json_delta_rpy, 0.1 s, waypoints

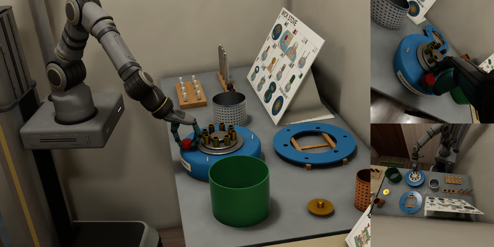R 480 -250 76, 0 0 -100, 100 8 0, 22, tips 12 21 104, 20 57 105, 5 56 105. Base. Camera 693 -1377 734, -16 87 -46, 99 13 -10

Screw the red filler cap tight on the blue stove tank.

{"arm": {"position": {"x": -0.8, "y": 0.5, "z": -2.1}, "rotation": {"roll": -0.3, "pitch": 0.6, "yaw": -49.8}, "grip": 0.09, "thumb": {"thumb_x": 2.7, "thumb_y": 16.6, "thumb_z": -4.7}, "index": {"index_x": -1.6, "index_y": -7.3, "index_z": -2.0}, "middle": {"middle_x": -0.3, "middle_y": -7.2, "middle_z": -2.7}}, "base": {"forward": -0.6, "left": 0.7, "turn_left": 0.0}}
